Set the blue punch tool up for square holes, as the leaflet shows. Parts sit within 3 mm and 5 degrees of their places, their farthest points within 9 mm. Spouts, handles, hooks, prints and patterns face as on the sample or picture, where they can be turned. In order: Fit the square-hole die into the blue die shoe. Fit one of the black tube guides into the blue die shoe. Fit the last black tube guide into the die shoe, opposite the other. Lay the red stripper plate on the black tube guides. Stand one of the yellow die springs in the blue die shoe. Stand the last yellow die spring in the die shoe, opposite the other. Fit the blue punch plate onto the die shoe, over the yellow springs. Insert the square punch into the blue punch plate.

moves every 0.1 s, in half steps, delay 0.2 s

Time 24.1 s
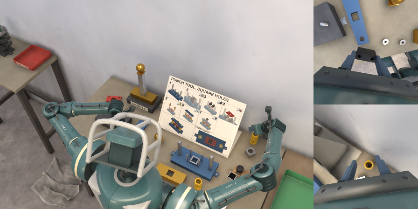C548 R608830500485579560597500524054e584772401 L441829492499600500546500411056e364783495

L596470472500530500500
L596470472500530500500e612474536
L596468472499528499500e611472524
L596468472500528497500e611474512
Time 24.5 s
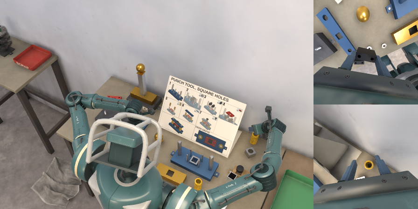C548 R608830500485579560597500524054e584772401 L462823485499600500524500403056e390780509

L595470471501530499500
L595470471500530500500
L595470473500528500500
L595470473500528500500
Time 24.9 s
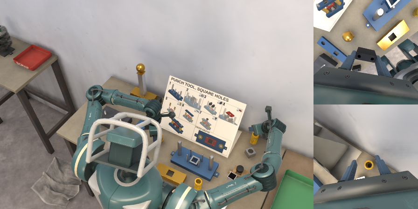C548 R608830500485579560597500524054e584772401 L484817479499600500502500400056e415774512

L596472472500530500500
L596478472500530497500
L596486472500528497500
L596494472500528500500e587490453
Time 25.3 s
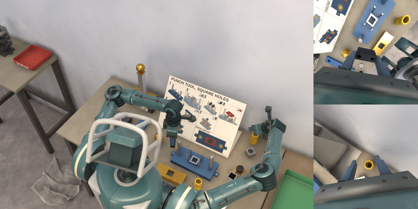C548 R608830500485579560597500524054e584772401 L505811472498600500479499402056e438771507

L595512473501528499500e582496450
L589530476501528499500e575512451
L569554483500524500500e556526463
L546570491500516500500
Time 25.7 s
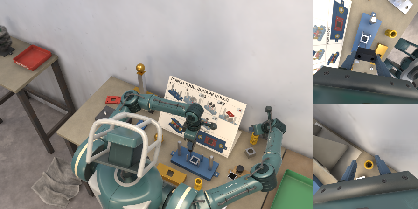C548 R608830500485579560597500524054e584772401 L524811466498600500461499408056e457769497

L521562497500510497500
L506544500
L500522503500502500500
hold
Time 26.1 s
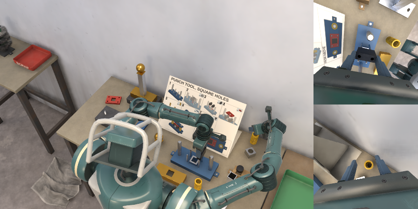C548 R608830500485579560597500524054e584772401 L535825463499600500448500414056e466776491

hold
hold
L499502499
L499508499
L499512499
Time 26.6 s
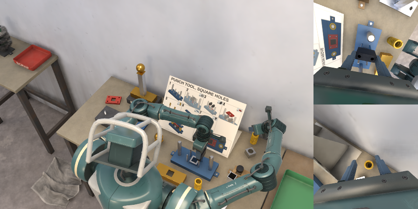C548 R608830500485579560597500524054e584772401 L535827463499600500448499415056e466778491

L500516500
L499530501
L500544500
L500550500
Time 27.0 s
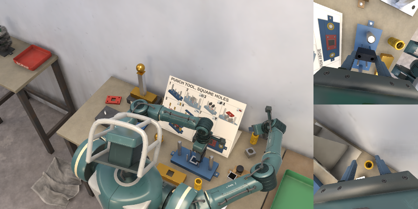C548 R608830500485579560597500524054e584772401 L535831463499600500448499415056e466779492

L500550500
L500540500e499514501
L500526500
L500510500
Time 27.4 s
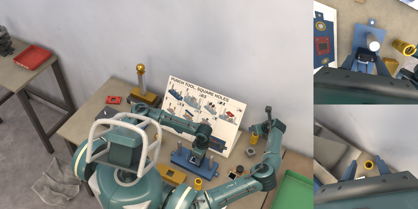C548 R608830500485579560597500524054e584772401 L535842463499600500448499415056e466786492

hold
hold
L500502500500500500511
hold
hold
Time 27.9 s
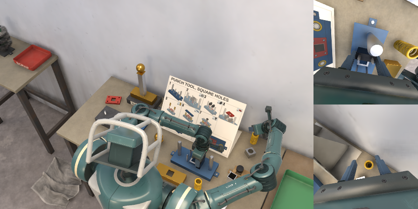C548 R608830500485579560597500524054e584772401 L535844463499600500448499415056e466787492

hold
L500496500
L500476500
L497452500
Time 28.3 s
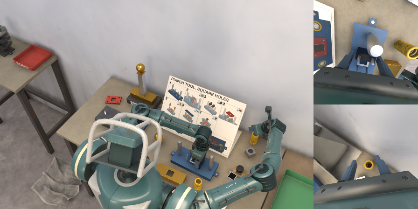C548 R608830500485579560597500524054e584772401 L535845463499600500448499415067e466787492

L485438495500496500500
L469440490501492501509
L441458483503484503500
L418480478501478504500e453484535
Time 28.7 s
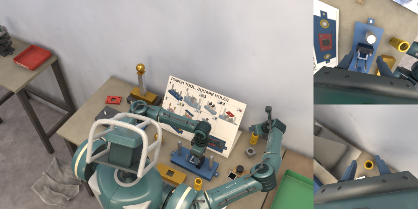C548 R608830500485579560597500524054e584772401 L532834463499600500450500413068e465782493

L405496476501474504500e450488534
L401506474501470507500
L401510474501468507500
L399510478501468507500
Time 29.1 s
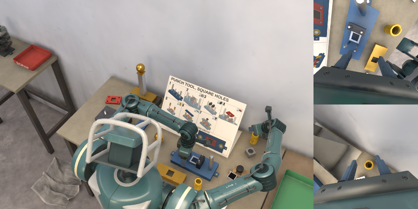C548 R608830500485579560597500524054e584772401 L517830459497600502463500407076e456778499

L399510487500470508500
L398510495500470508500
L399510508500468508500
L399510516500468508500e415500526
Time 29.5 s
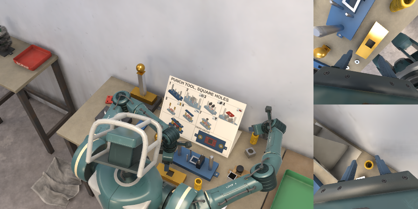C548 R608830500485579560597500524054e584772401 L494832454491600501486500401076e445779506

L401510525500468508500e404500522
L404510534498470507500e390506516
L406510539497470508500e381510509
L409510545497468508500e377512496
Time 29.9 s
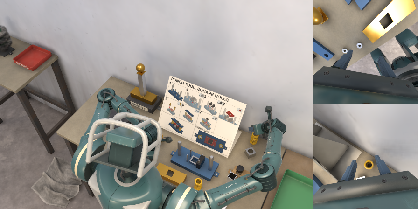C548 R608830500485579560597500524054e584772401 L470834459486599498513500401076e427779511

L414510551498468507500e368510485
L417510554498470507500
L418508556498472507500
L422506554498474507500
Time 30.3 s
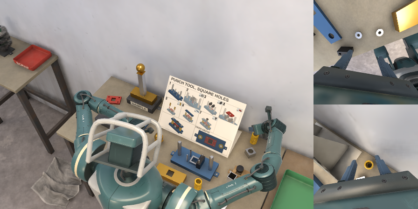C548 R608830500485579560597500524054e584772401 L450836470482598492536499407076e398782511

L437506544498482504500
L455504533498488504500
L478502517
L494502505
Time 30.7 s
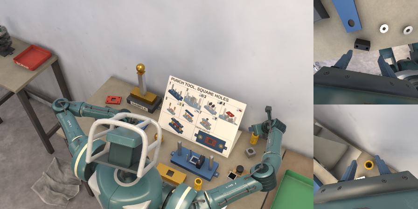C548 R608830500485579560597500524054e584772401 L435838480480597487552499414076e373784501

hold
hold
L501514501
L501530501
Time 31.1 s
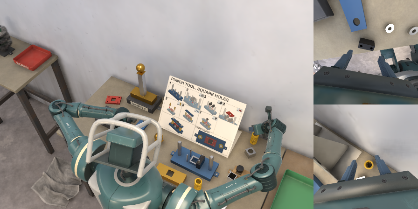C548 R608830500485579560597500524054e584772401 L433838482479597487553500415076e370784499

L501542501
L501544501
L501536501
L501526501501500499460
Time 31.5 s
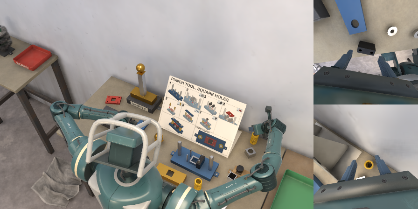C548 R608830500485579560597500524054e584772401 L433845482479597487553500415076e371786500

L500514500501500499460
L500506500500500500460
L500502500500500500460
L500502500500500500460
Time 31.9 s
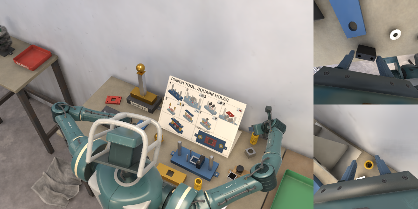C548 R608830500485579560597500524054e584772401 L434850482480597487553500415061e371789500

L500500500500500500490
L500500500500500500490
L500500500500500500490
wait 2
L501476499
L507450499500502500500e508476506
L523430498500510500500
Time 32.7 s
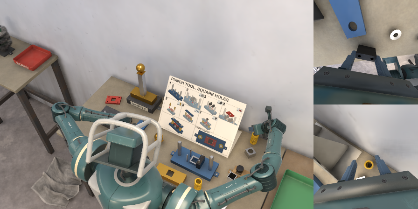C548 R608830500485579560597500524054e584772401 L433849482480597487553500415056e371789500

L543418496500518500500
L563422494500524500500
L575434491500530500500
L585446490500532500500
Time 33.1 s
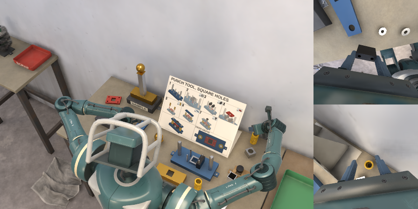C548 R608830500485579560597500524054e584772401 L440834482479597489544500410056e377783503

L593456489500532500500e609452525
L595464489500532500500e608446512
L595468489500532500500e606448501
L595472489500532497500e600450491
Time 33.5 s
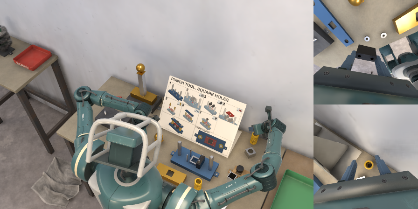C548 R608830500485579560597500524054e584772401 L457824479476597494524500403056e401774511

L595472489500532497500e597464485
L597472490500534500500e596466478
L598474489500534500500e593464469
L598474489501532499500e589472465
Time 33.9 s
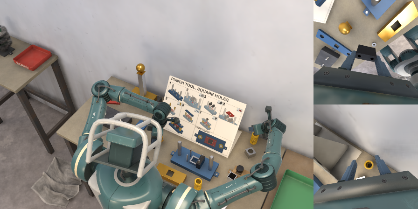C548 R608830500485579560597500524054e584772401 L481817476476597500496499400056e424764509

L597474490501532499500e583472457
L597476490500532497500e579470450
L597482490499532499500e579486450
L585498493500530500500e571504457
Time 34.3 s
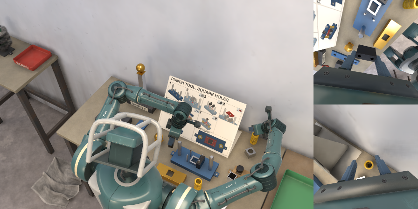C548 R608830500485579560597500524054e584772401 L503811474477597507471500404056e444757501

L570520493501526499500
L541548498501518499500
L513568502500510500500
L501564504
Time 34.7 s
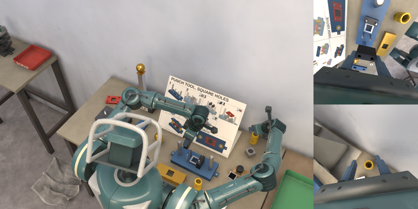C548 R608830500485579560597500524054e584772401 L520813471479597511451500413056e460757491

L500546503
L500524500500500500500
hold
hold
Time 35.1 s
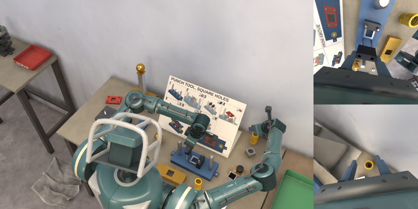C548 R608830500485579560597500524054e584772401 L521826472479597511449499414056e462765492

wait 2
L497502500
L497508500501500499500
L500512500e500500500
L500516500e501500499
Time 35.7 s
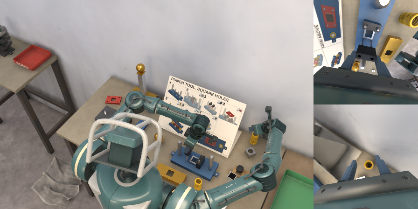C548 R608830500485579560597500524054e584772401 L521827472480597512449500414056e462766492

L500530500
L500544500
L500550500
L500550500
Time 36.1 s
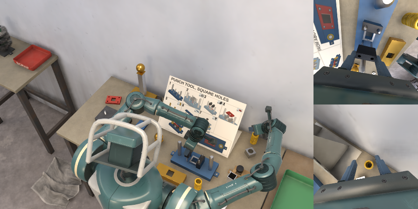C548 R608830500485579560597500524054e584772401 L521833472480597512449500414056e463767492

L500540500
L500528500
L500512500
hold
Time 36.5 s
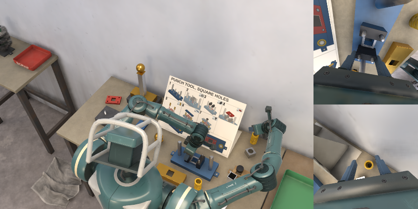C548 R608830500485579560597500524054e584772401 L521843472480597512449500414056e464773493

hold
L500502500500500500511
hold
hold
hold
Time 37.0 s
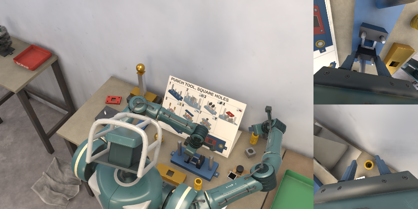C548 R608830500485579560597500524054e584772401 L521844472480597512449500414056e464774493

L497486500
L496462501e493476501
L478450512e474464513
L446454527499498499500e446466533
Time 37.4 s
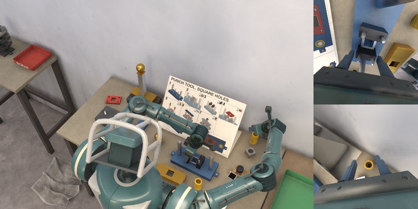C548 R608830500485579560597500524054e584772401 L521843472480597512449500414067e464774493

L420470540499496499509e418474547
L409488545497494497500e407486549
L404498546497492497500e399492546
L403502548497492497500e395498539
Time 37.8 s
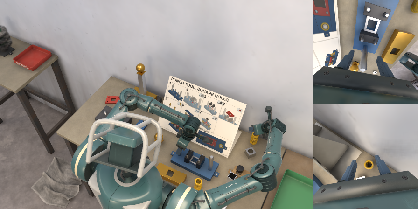C548 R608830500485579560597500524054e584772401 L513834476481597512449500414067e452767499

L403504551497492497500e388502532
L403504551497492497500e387504522
L404504549497492497500e385506513
L405504554497490497500e387510503
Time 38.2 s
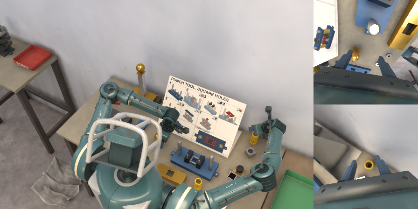C548 R608830500485579560597500524054e584772401 L491834487483598509454500411076e428766509

L409504558499490496500e388512493
L412504561499492496500
L415502567499492499500
L420502573499490499500
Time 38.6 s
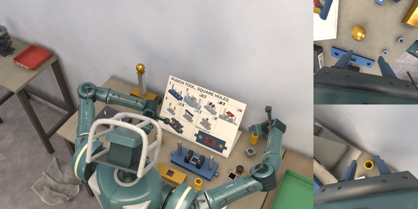C548 R608830500485579560597500524054e584772401 L468835500487599505461500408076e402768510

L424504577499490496500
L427504580499492496500e435514473
L431504585499492496500e452510476
L436502588500490497500e464508481
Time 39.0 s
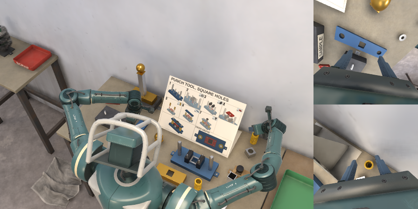C548 R608830500485579560597500524054e584772401 L450835516490599503468500405076e382773505

L442504591500490497500
L447504594499492496500
L450504594499492496500
L452502595502492496500
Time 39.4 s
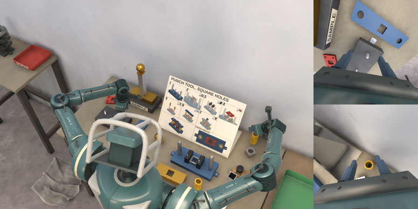C548 R608830500485579560597500524054e584772401 L436836536493600502475500403076e374775501

L453502597502492496500
L453504597500490494500
L456510594499492496500e547504525
L457518593500494497500e560506527
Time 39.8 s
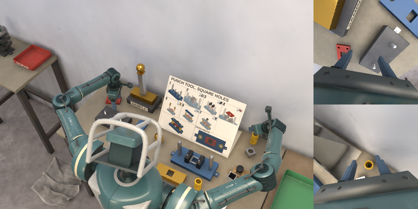C548 R608830500485579560597500524054e584772401 L425837558497600500481500402076e376777502

L467528576503494497500
L479538546501496499500
L493532522
L500516508
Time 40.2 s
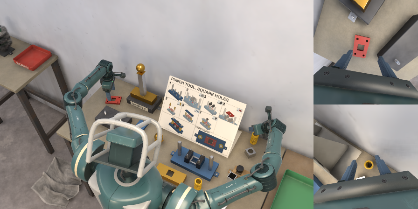C548 R608830500485579560597500524054e584772401 L415841577500600499486499401076e387779508

hold
hold
hold
hold
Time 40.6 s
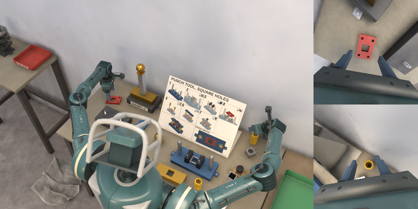C548 R608830500485579560597500524054e584772401 L414845580500600500487500401076e391782509

L504514502
L508530503
L510542502
L508546500
L506538500
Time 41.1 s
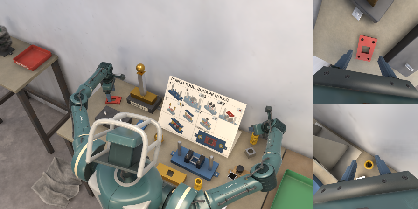C548 R608830500485579560597500524054e584772401 L415848580500600500487500401076e392783510

L501528501500500500460
L500516500500500500460
L500508500500502500460
L500502500500500500460
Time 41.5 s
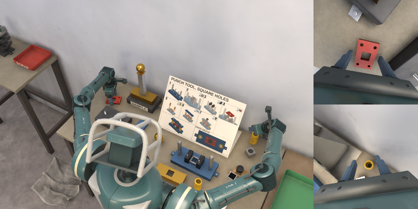C548 R608830500485579560597500524054e584772401 L416857580500600500487500401074e394788510

L500500500500500500460
L500500500500500500490
L500500500500500500490
L500500500500500500490
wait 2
L503472497
L505444490
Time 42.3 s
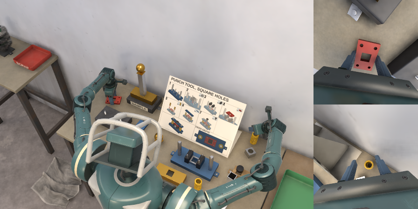C548 R608830500485579560597500524054e584772401 L416858580500600500487500401056e394788510

L514422474501502499500e460450485
L526414452e447450481
L537426431500504500500e443466476
L543442420500506500500e449472474
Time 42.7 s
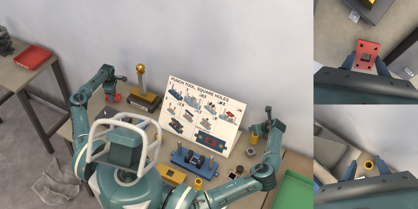C548 R608830500485579560597500524054e584772401 L417848578500600500486500401056e389782509

L547458412499508499500
L550468406497508500500
L551476405499508501500
L553480403500508500500
